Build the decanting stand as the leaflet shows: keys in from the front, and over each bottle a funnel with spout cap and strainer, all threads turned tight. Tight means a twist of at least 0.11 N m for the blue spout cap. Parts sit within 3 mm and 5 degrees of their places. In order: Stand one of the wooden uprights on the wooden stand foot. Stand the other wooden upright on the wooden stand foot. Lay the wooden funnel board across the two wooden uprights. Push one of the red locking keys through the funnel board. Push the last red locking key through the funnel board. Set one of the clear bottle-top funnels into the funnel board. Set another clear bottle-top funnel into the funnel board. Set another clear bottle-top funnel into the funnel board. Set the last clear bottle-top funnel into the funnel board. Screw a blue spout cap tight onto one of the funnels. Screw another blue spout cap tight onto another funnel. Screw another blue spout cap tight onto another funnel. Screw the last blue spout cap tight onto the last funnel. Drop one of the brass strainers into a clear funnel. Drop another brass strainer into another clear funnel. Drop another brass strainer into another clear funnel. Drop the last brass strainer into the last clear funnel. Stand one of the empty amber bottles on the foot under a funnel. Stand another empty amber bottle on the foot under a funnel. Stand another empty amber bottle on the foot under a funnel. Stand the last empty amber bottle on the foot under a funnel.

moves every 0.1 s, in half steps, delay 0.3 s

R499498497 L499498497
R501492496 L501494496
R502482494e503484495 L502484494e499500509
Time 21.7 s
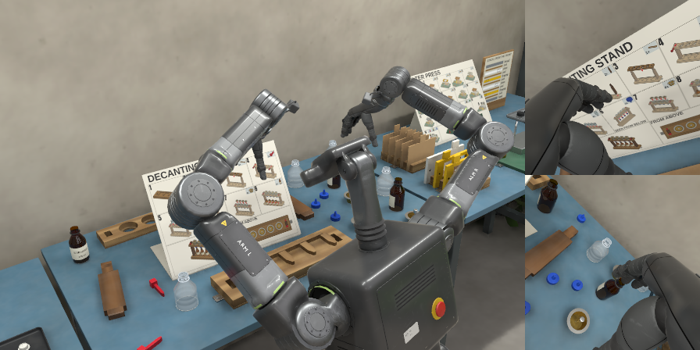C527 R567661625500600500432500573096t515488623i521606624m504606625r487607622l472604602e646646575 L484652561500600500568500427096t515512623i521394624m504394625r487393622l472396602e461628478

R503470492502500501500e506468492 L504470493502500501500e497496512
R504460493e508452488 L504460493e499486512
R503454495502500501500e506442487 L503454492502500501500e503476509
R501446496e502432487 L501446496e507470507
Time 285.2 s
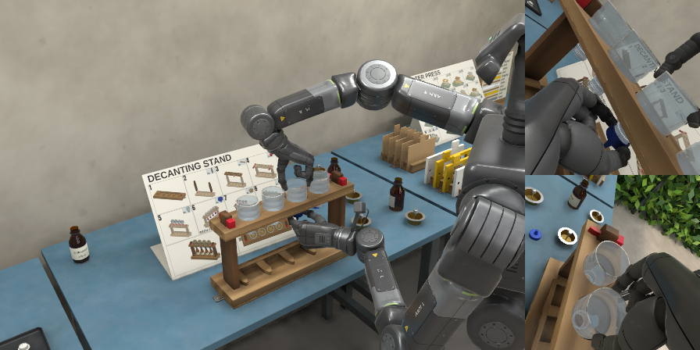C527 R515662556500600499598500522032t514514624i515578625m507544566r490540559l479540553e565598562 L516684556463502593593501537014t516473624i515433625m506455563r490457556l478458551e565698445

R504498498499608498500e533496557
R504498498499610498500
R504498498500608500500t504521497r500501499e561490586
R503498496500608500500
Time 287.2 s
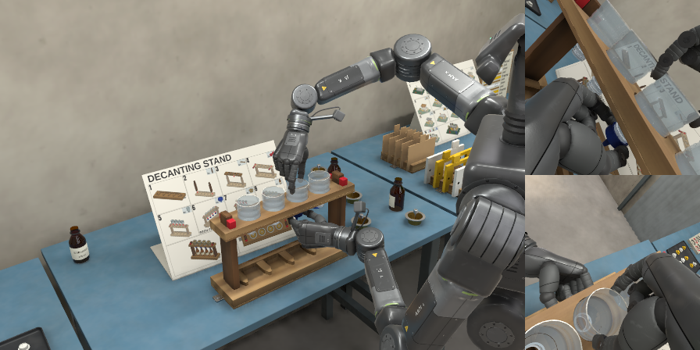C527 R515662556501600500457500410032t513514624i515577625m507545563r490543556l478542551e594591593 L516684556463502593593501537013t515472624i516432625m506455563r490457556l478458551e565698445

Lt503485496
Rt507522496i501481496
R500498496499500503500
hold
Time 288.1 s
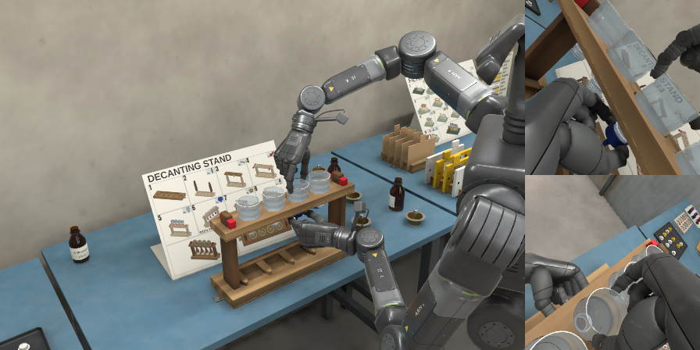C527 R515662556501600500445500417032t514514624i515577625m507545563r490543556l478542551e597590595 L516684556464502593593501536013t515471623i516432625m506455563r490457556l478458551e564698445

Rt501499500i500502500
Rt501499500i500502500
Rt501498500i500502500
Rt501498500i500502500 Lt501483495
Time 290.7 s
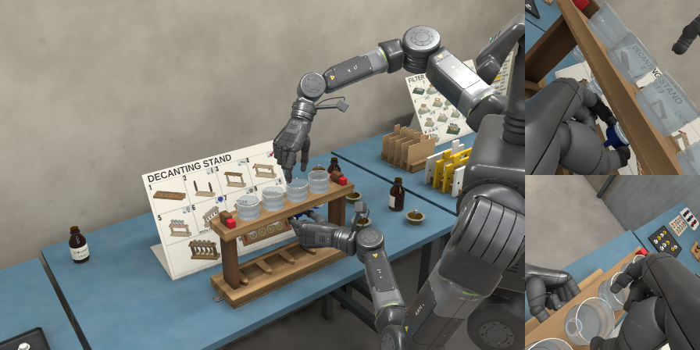C527 R515653556500600499444499417038t514510624i515582626m507543574r490540566l478540560e599586594 L516684555463502593593504537014t516473624i515433625m506455563r490457556l478458551e564698445

Rt501512501i500489500 Lt501500500i500501500
Rt501512500i500488500 Lt500501500i500499500
Rt500510500i500489500 Lt500501500i500499500
Rt500503500 Lt500501500i500498500
Rt500503500 Lt500502500i500498500
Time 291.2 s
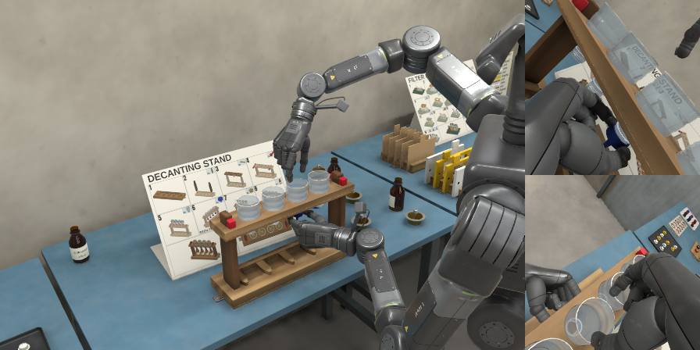C527 R515653556500600499444499417026t515518625i515575626m507543574r490540566l478540560e599586594 L516684555463502593593504537016t516474624i515432625m506455563r490457556l478458551e564698445

Rt500501499i500497499 Lt499510500i500491500m500501504r500502503l500502503
Rt500507498i500493498m500500499r500500499l501500499 Lt499509500m500501506r500503504l500501503
Rt500502500i499500500m499500500r500501500l500499500 Lm500500506r500502507l501502506
Rt500504500i500497500m500500499r500500499 Lm500500506l501501503
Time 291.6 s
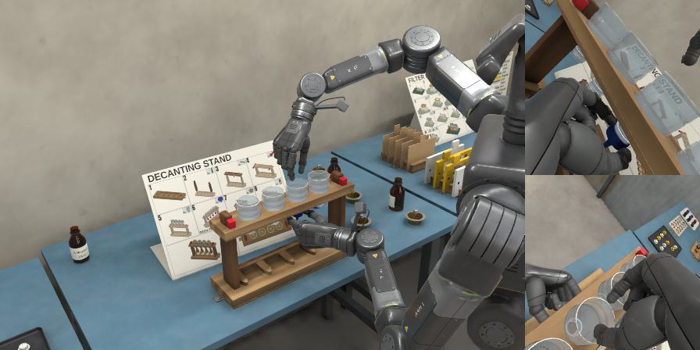C527 R515653556500600499444499417016t515524625i515567626m507543574r490540566l478540560e599586594 L516684555463502593593504537019t516476624i515430625m506455563r490457556l478458551e564698445

Rt500509498i501491498m500500497r500500498l500500498 Lm500500505r500500504l500500502
Rt500499500i500502500m500500501r499500500l501500500 Lm500501504r500500502l500500502
R505490502m500500501r500500501 L508498485r500500502
R512476510501496502500 L518500464m500500501r500500502
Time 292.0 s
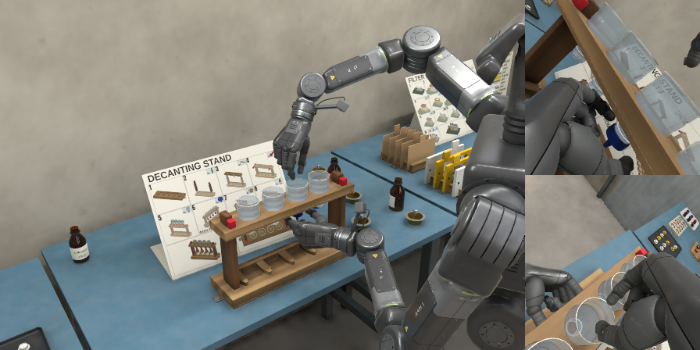C527 R515653556500600499444499417010t515528624i515563625m506543574r490540566l478539559e599586594 L516684555463502593593504537030t515484624i515422625m506456571r490459563l479460556e564698445

R525472528504490507500t500498501l500500501 L522500437l500500502
R542482548505484513500 L520496416e509508419
R555494569504480516500 L509490402498502501500e497500405
R563498580505476518500 L493480396496504500500l501501501e485490394
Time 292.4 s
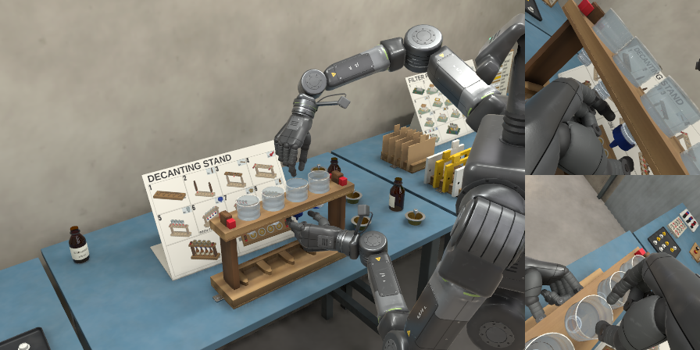C527 R516651558499600500446499416012t515527624i515566625m507543574r490540566l479539559e600586595 L518684551463502593593504537030t515485624i515422625m506457574r490460566l478460558e565699442

R564500582506476517500 L477468402487508500500e465478395
R561500581506476517500 L469458415478514500500e443464404
R560500579506476517500 L467452429471518501500e426450414
R562500583506474517500 L467450438470520502500e414436422
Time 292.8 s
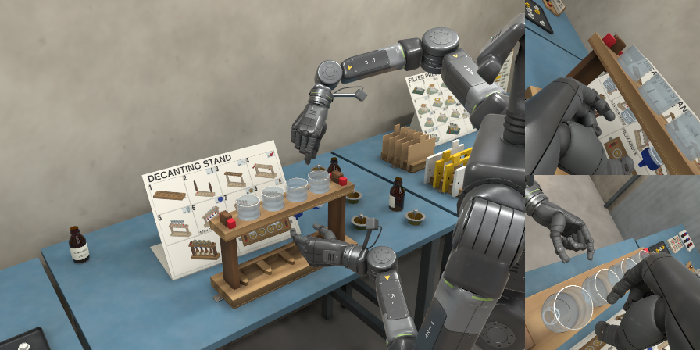C527 R527649573487599502459496409012t515527625i515566625m507543574r490540566l479539560e613589602 L519682531465505594594505535031t515485624i515422625m506456574r490460566l479461560e565699423

R560498579506474517500 L469452448470520502500e413426430
R561500581505476518500 L468454449469520500500e415414433
R561504581505476518500 L469452448469520500500e420402435
R560514579505476515500 L472454449469520500500
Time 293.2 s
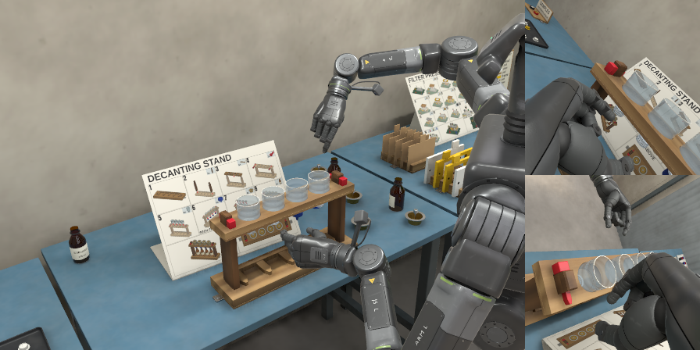C527 R539649590474596502476496403012t515527625i515566625m507543574r490540566l479539560e629597608 L513673517477524594597511521031t515485624i515422625m506456574r490460566l479461560e551690404

R553536570505478515500 L469452448467522501500
R539562552505482513500 L470454450466522499500
R525584532504486509500 L470454450468520498500
R512594514 L470454450468520498500
